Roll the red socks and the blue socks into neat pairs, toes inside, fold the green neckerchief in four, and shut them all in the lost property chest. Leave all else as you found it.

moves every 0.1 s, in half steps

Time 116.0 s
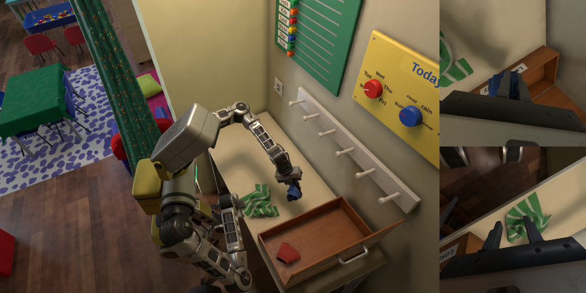C548 R488797412522593529482474595045e482763326 L557784426541588475586454477012e498719497

R466518478476474478500e521488515 L519494396505498495500e539498400
R478510487485482486500e526482514 L521494396506498493500e532500396
R489506493e523482509 L521494396506498493500e523504390
R497502497498498500500e517486506 L519498396508496494500e516506385
Re510492502 L519504400505498495500e505510386
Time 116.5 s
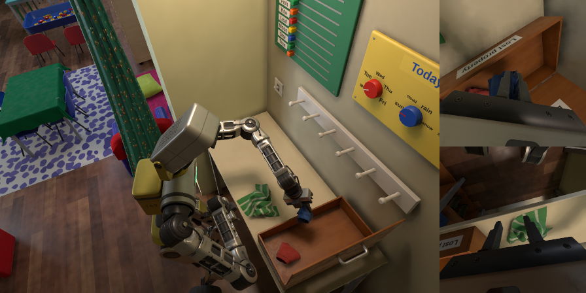C548 R482801407532593520462493592045e488759329 L563783398545587482584452476012e506719468

R500500500500500500500 L518516410505498495500e494518392
L517538426e485530402
L512560439503500497500e477538413
L507576461e475546431
L501580476e473548447
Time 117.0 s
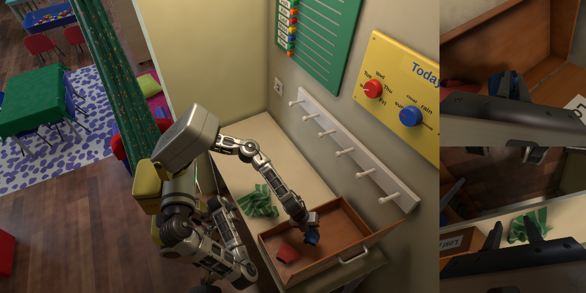C548 R482801407532593519462494592045e488759329 L567794377548587486583450475012e502727443

L496574489
L491564496
L489552502
L489542504
L493528505
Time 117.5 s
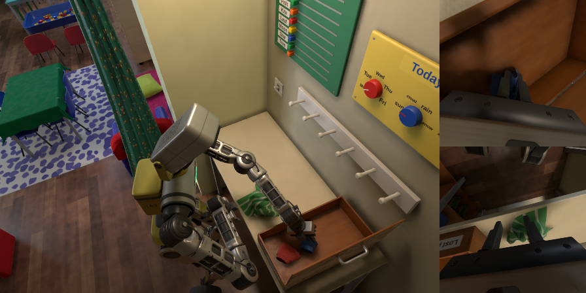C548 R482801407532593520462493592045e488759329 L565809376548587486583450475012e497736437

L496518501
L498508502
hold
hold
hold
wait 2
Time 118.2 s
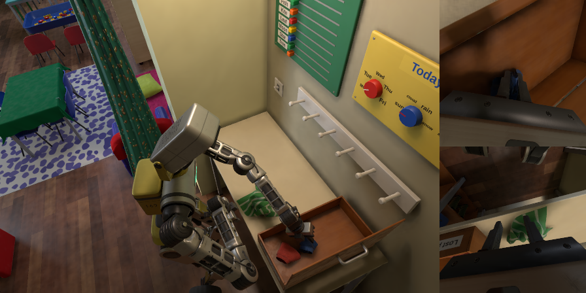C548 R482801407532593520462493592045e488759329 L564812376548587486583450475012e497738437

L502500500500500500490
L500500500500500500510
L500500500500500500505
L500498500500500500510
L500494500
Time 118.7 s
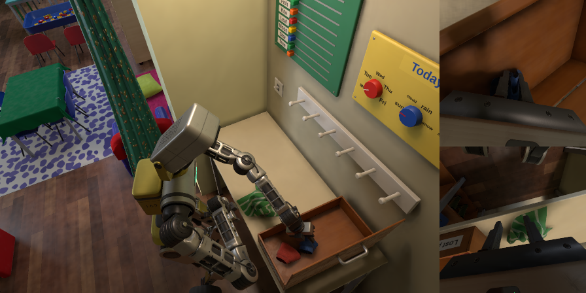C548 R482801407532593520462493592045e488759329 L564812376548587486583450475017e497738437

L500492502500500500512
L501492506
L501490513
L500484518
L497476522
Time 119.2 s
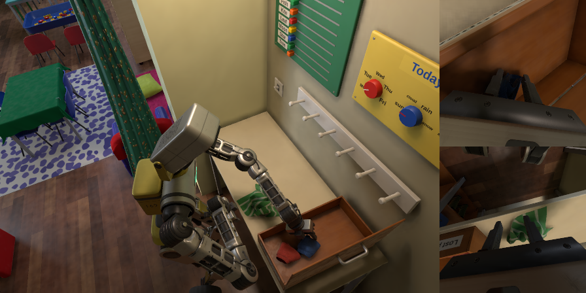C548 R482801407532593520462493592045e488759329 L564809379548587486583450475040e499736442

L493458521e523468544
L490440516e526454541
L487418511
L483404511
L482402516
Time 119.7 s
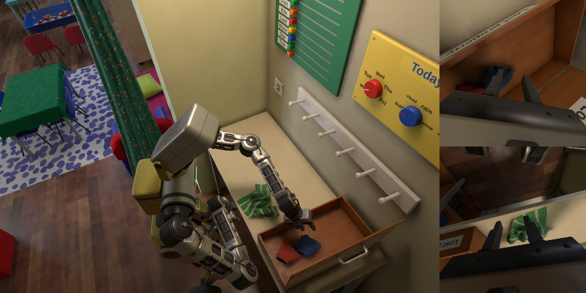C548 R482801407532593520462493592045e488759329 L561791383548586486583450475040e505724453

L479412528e513444550
L477430548e508452565
L470446567e502460580
L464466586499500504500e494472597
R500500502 L459486599498498508500e486480606
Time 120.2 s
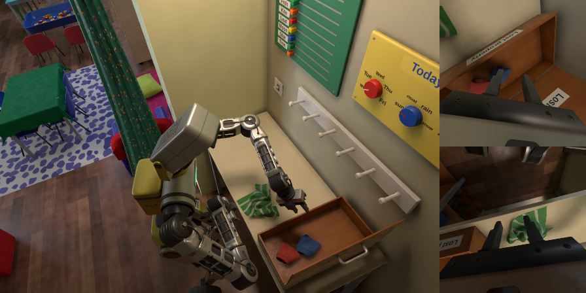C548 R482801407532593520462493592045e488758329 L554774397548587485583450475040e506713473

R501496513498498500500e516492518 L453504606495498513500
R500492527498496500500e532480540 L446520611493498521497
R503488550494492501500e548468570 L441536616492498527500
R503488570492488500500e551464593 L437548615489498532500
R503496577492488500500e535474592 L435552616488498534500
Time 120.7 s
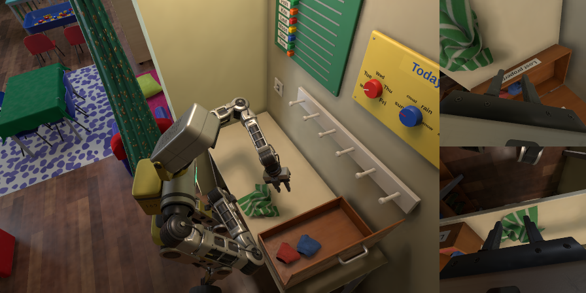C548 R482799415531593518458496591045e497753343 L541778423534592481590463479037e495713503

R503510568494490501500 L433550616488496534500
R502524546496492501500 L433548614488496534500
R501532523 L436548611488498534500
R501526506 L445552598489498530497
R500516502 L455556580490498524497
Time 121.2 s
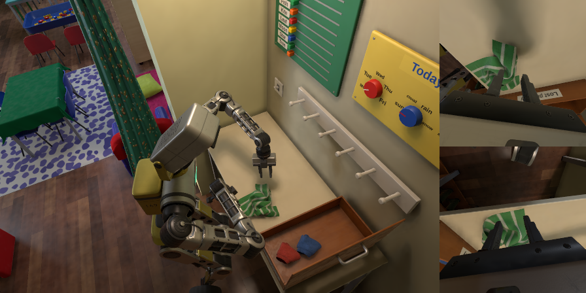C548 R482804428530594516452500588045e497753353 L522792455503595469599492485034e475718524

L469556556494498517500
L482552533498500510500
R500500498 L491540514499500504500
L497528503
L500514500
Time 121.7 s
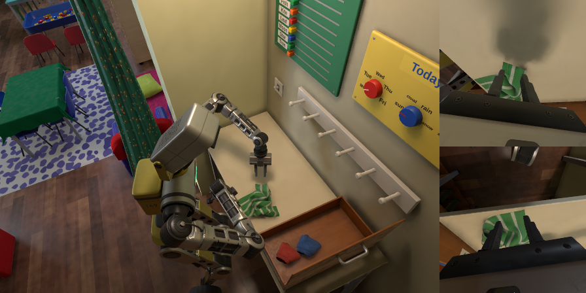C548 R482805427530594516452500588045e497754353 L517804464495594466599500486034e470723526

L500504500
hold
hold
R507506504 L500506492
R516516510 L498516481
R529528517 L495528466e525512481
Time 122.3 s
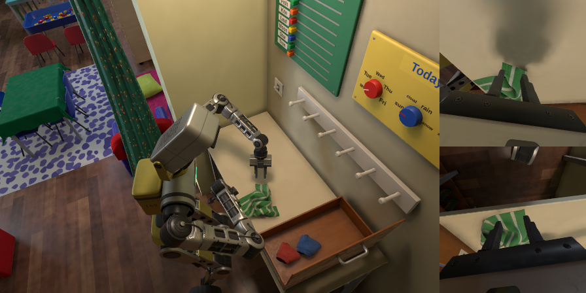C548 R483806428530594516452500588045e497754353 L517806463495594466599500486034e472724525

R536534521 L495536460e528514478
R533536518 L496536464
R524534514 L496534474
R511528507 L497528487
R503522503500500500494 L499522496500500500496
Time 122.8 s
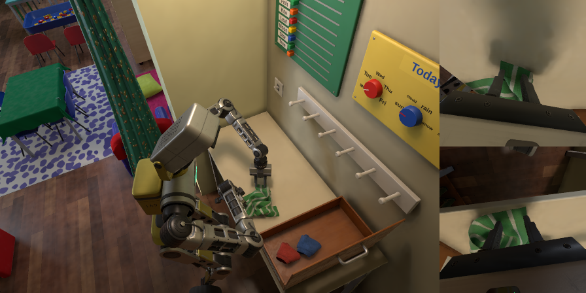C548 R491815432530594516452500588045e496755355 L516815454495594466599500486034e477728520

R500514500 L500514500
R500508500 L500508500
R500504498500500498490
hold
R500504498500500500504
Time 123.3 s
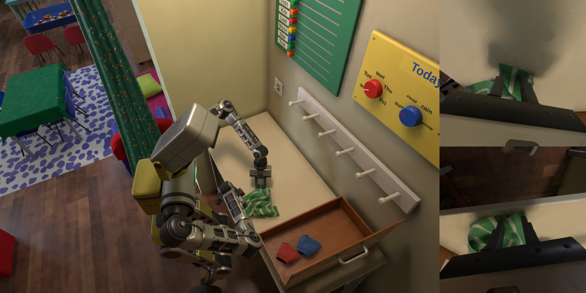C548 R491817433531594517452500588035e495756355 L516817454495594466599500486030e477729520

R500504500500500502490 L500504502500500500490
R500502498500500502490
R500502498500500500497
R500502500500500500500
R500502500
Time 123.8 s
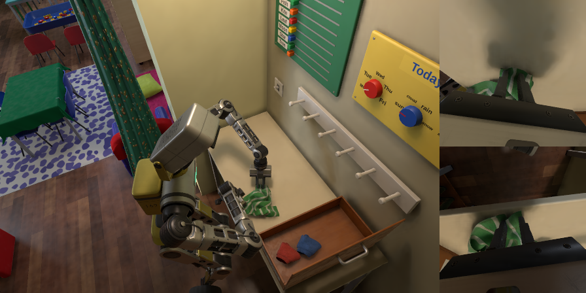C548 R491817432530594517452500588025e495756355 L516817454495594466599500486020e477729520

hold
R500502500500500500490 L500504502502500500490
L500502502502500500490
L500502500500500500490
hold
hold
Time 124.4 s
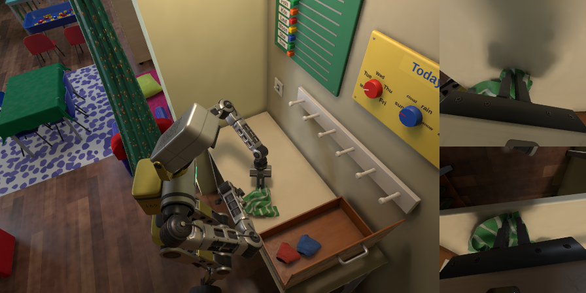C548 R491817433530594517452500588016e495756355 L516817454495594466599500486010e477729520

R500502498500500502492 L500502502500500500495
hold
L498502502500500500504
hold
R500502500500500500495 L500502500500500502495
L500502500
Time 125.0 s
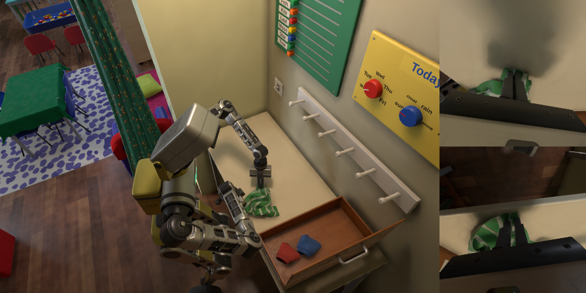C548 R491817432530594517452500588010e495756355 L516817454496594466599499486003e477729520

hold
hold
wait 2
R500490498498498500500 L498490502500500498500
R502474498498494498500 L497474503500498498500
R505446497499486496500 L499446506501498496500
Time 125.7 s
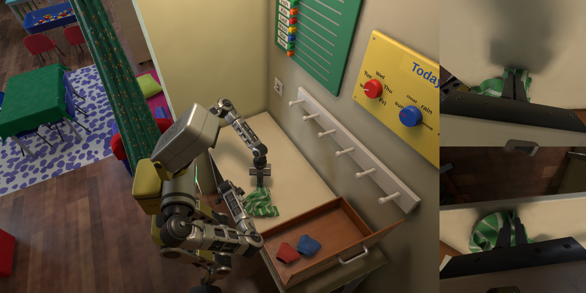C548 R491813432530594517449501586010e496754355 L515813455496594466599499487002e476728521

R503424495497478495500 L496424509499498494500
R506404491495470495500 L493404515499496494500
R509392490495466493500e540430486 L487394520499494494500e457450535
R511388486496462491500 L487388522500494492500e449450536
R512390482494460490500 L484390525500496492500e443458532
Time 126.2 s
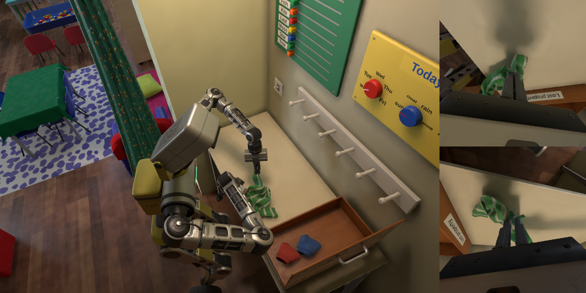C548 R493786429531592523426508566010e505739351 L513786459505594466599491491002e465716530

R513390480494458492500 L481392531498496489500
R515392479494456492500 L478394534498494489500
R516396475494454490500 L476394535498494489500
R518400473494452488500 L475398539500494490500
R518408473494454488500 L474406541500494490500
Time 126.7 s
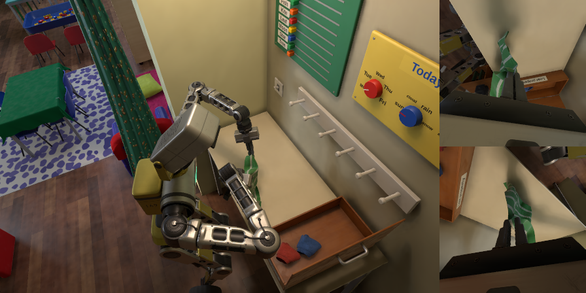C548 R498758423528591530406519530010e509719341 L506758469517593466598481497002e446710536

R518416473494456490500 L474416541498494489500
R516432475494462492500 L477434540498494491500
R513450478495468493500 L480452532499496494500
R510470484497478495500 L486468524501498496500
R509482490498486498500 L491482514500498498500
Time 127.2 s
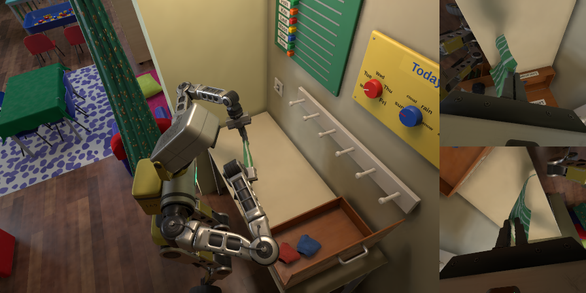C548 R501744417524591534403525501010e508709331 L501744478524591466597474500002e431709537

R505492497498494498500 L496492507
hold
hold
hold
hold
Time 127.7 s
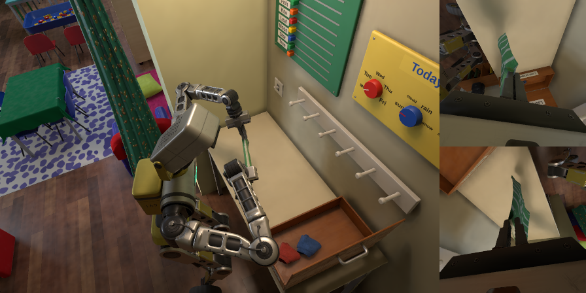C548 R501743417524591534403526499010e507708330 L501743478524591466597475501002e430710537

hold
hold
hold
hold
hold
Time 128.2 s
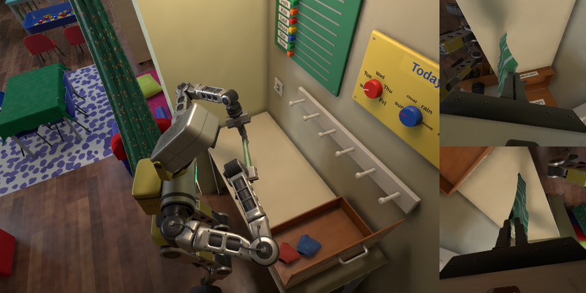C548 R501743417524591534403526499010e507708330 L501743478524591466597475501002e430710537

hold
hold
hold
hold
hold
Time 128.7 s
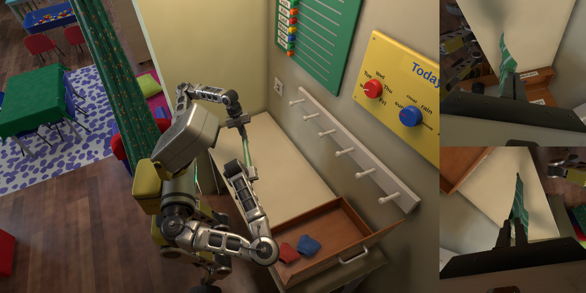C548 R501743417524591534403526499010e508708330 L501743478524591466597475501002e430710537

hold
hold
hold
hold
hold
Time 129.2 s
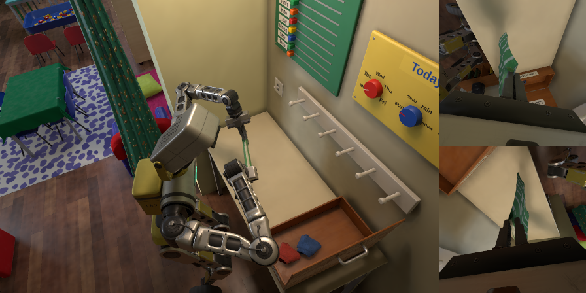C548 R501743417524591534403526499010e508708330 L501743478524591466597475501002e430710537

hold
hold
hold
hold
hold
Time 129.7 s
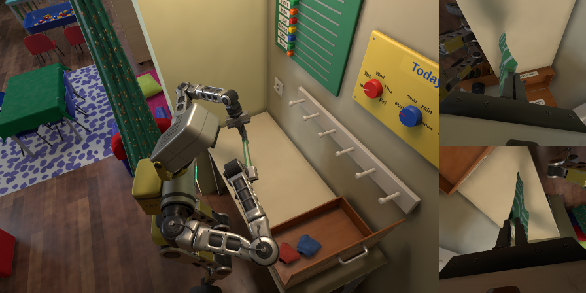C548 R501743417524591534403526499010e508708330 L501743478524591466597475501002e430710537

hold
hold
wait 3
R504508499 L504508499500500498500
R513518499 L513518499
R527530500500500498500 L527530500500500498500
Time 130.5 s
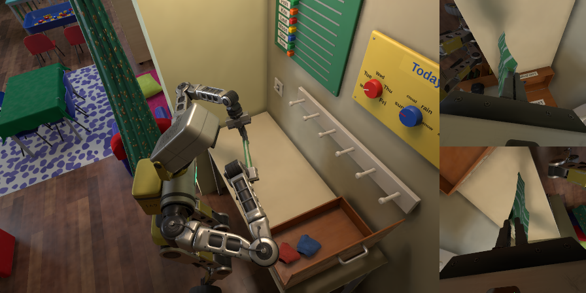C548 R503745417524591534403526499010e507710330 L502745478525591466597474501002e431710537

R543538500501500496500 L543538501499500496500
R560544499500500492500 L561544502500500492500
R572546500500500490500 L574546500501500488500
R580548502501500488500 L578546499501500488500
R580546500501500488500 L580546500499500487500
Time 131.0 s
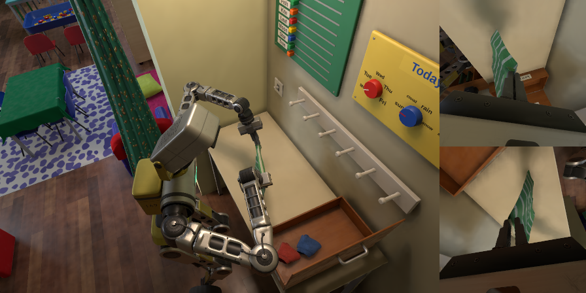C548 R519756417531589534406533499010e506717327 L518756478531589466595467501002e441710537

R578548499501500488500 L578548501499500487500
R576552501500500490500e498516498 L576552501500500490500e554502490
R572556500500500492500e499522506 L574556500502498492500
R570558499 L573556502502498492500
R566562500500500498500 L567562501
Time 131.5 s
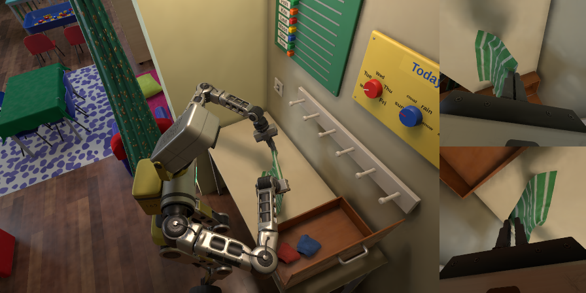C548 R537769417537586534408540499010e505723327 L536769478537586466592461501002e456711534

R566562500 L566564500
R564564500500500502500 L564564500500500502500
R562564500501500504500 L561564502499500506500
R553558500501500506500 L555558500500500508500
R545548500501500506500 L545548500501500506500
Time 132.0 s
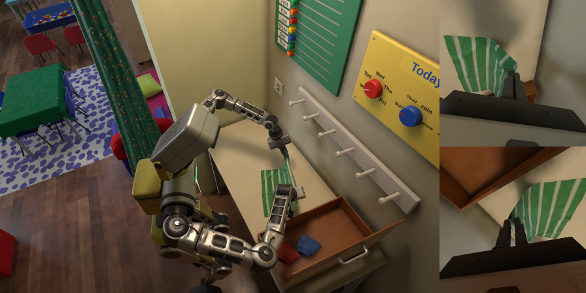C548 R555788417535587534407537499010e506731334 L555788479535587466593463501002e473718525

R531534501501500506500 L531534499501500504500
R518520500 L518522500
R508510500 L508510500500498502500
L504502501
L500500500500500500500
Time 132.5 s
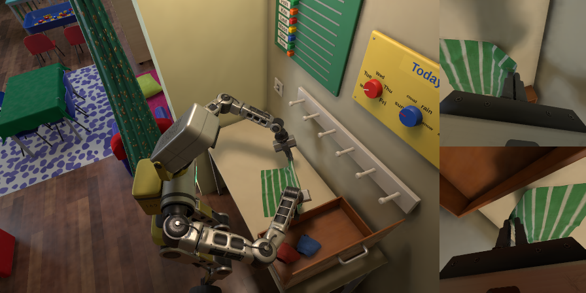C548 R560793417532588535406535499010e506733337 L560793479533588466594466501002e478721521

hold
R498498500500502502500 L498500502500500502500
R488498497500502510500 L492498498500502508500
R474496496500504518500 L480496496500504518500
R453496491501506533500 L465494490501504533500
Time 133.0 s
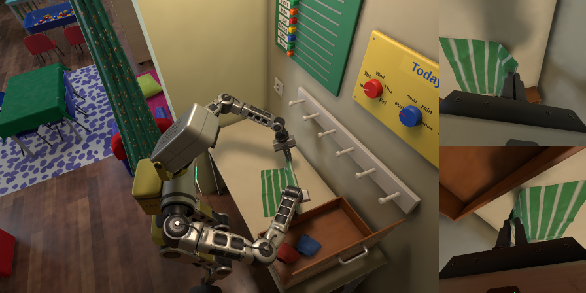C548 R558793417527590534404528500010e506733337 L557793478526590466596472500002e479721521

R433496489502506546500 L450494487502506546500
R427504490502506548500 L439504488502506548500
R426518493502504544500 L436516494502506544500
R430530501501502539500 L436530500502504537500e513506487
R436538502501500533500 L438540502501500533500e506510491
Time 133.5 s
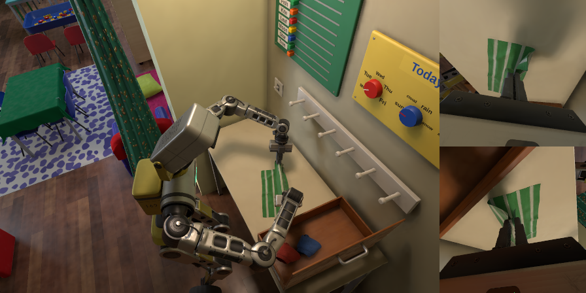C548 R537797415489593535401486505010e504735336 L541797476486593467599513495002e484721516

R442542503501500525500 L441544505502500527500
R446542504502500519500 L446544502501500521500
R452542504501500513500 L452542502
R459542501 L458542503
R465542502499500496500 L465540502499500496500
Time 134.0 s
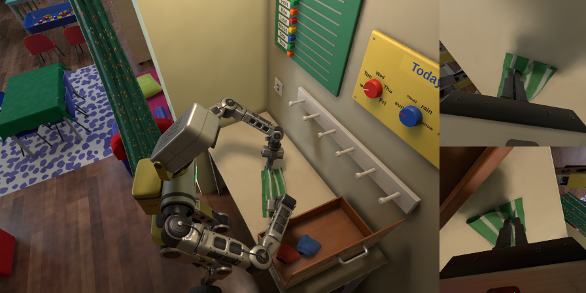C548 R525808415478591535403474505010e501742335 L528808477475591467597525495002e482725517

R473540502499500487500 L473538502500500490500
R488536499499500477500 L485536501499500477500
R498530498499500467500 L498530502497500467500
R502522500499500469500 L504522501499500469500
R504512501499500477500 L504512499499500479500
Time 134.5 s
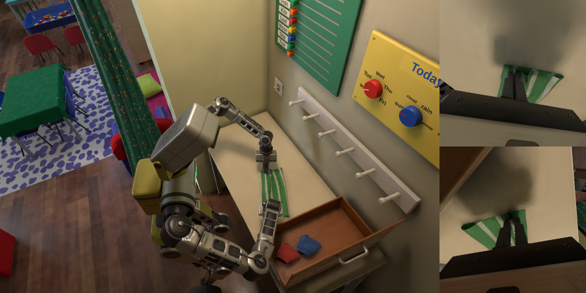C548 R522816416499594534400497505010e499745332 L525816477495594466600503495002e473727523

L502506498498500489500
R502502500499500496500
hold
R500500500500500500500
hold
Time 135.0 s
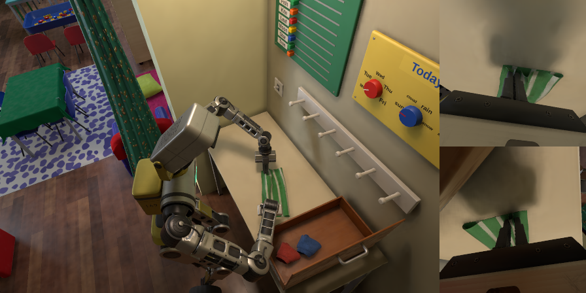C548 R523816416502594534400500505010e498746331 L525816477498594466600500495002e472727524

L500500500500500500510
L500500500500500500505
R498500500500500500510 L498500500500500500508
R496500501500500500507 L496500501
R494500501500500500514 L494500501500500500526
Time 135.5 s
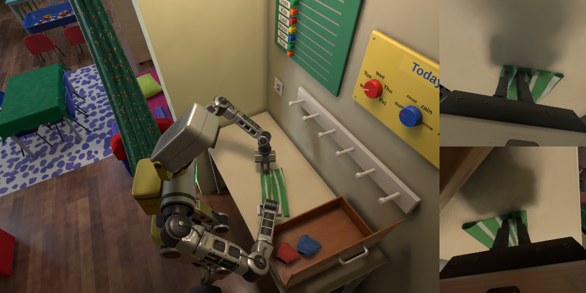C548 R522816416502594534400500505017e498746331 L525816477498594466600500495030e472727524

R492498500 L494498501
R492494500500500500511 L494494501500500500504
R494480501 L496480501
R498466502500502500500 L498464502e491478510
R503454507500510500500 L501450504e491470512
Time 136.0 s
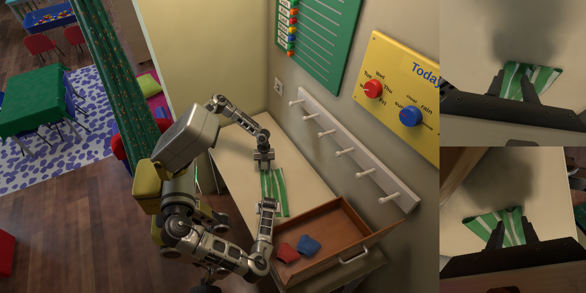C548 R521811416502594534400500506036e499744330 L524811477498594466600500495036e470724526

R505454513500520500504 L506444510
R510466529500540500500 L515448524
R515480542500558500500 L525454536
R517492551500570498500 L529458543
R519496553500576498506 L529460543
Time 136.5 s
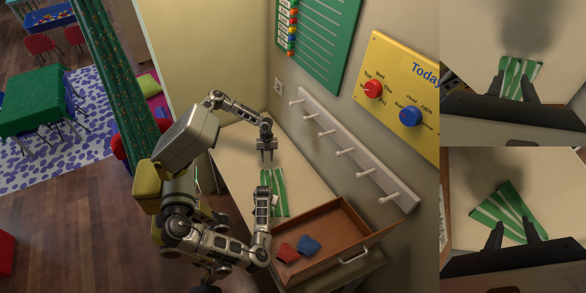C548 R524805426518594529414501551046e501745337 L529798485498594466600500495036e468719528

R519496553502580498500 L526466539
R517496551502580498500 L521472533
R517498551502580498500 L514482522
R517498551502580498505 L508492510
R514498548500576498500 L503498503
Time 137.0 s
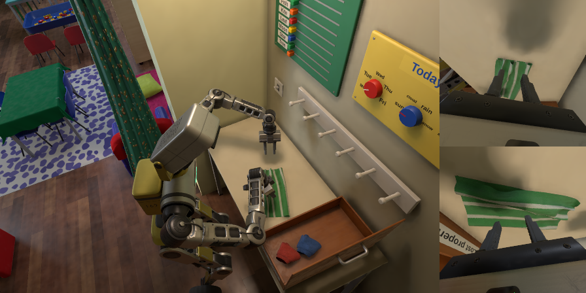C548 R529804439535593511470500595051e499750360 L533793492498594466600500495036e468718528

R511496543500570498500e487486593
R507496532500552498500e496474571
R506498520500534498500e502472546
R504500509500518500500
hold
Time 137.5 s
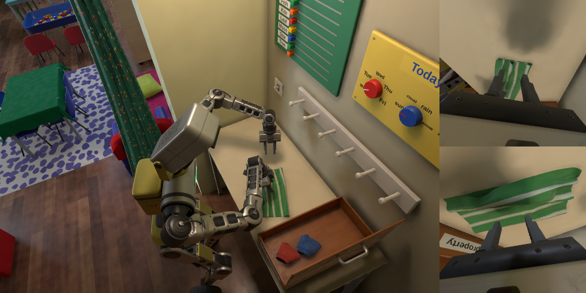C548 R530803446537593497506501600051e497746376 L533793492498594466600500495036e468717528

hold
hold
R502512500
R508526500500498500500
R512540501500496500500
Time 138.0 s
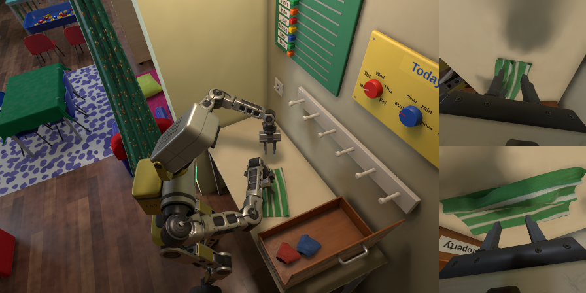C548 R531806446537593498505500600051e496746377 L533793492498594466600500495036e468717528

R514548501
R510544502
R504536501502498498500
R502526498
R500518498500500500500
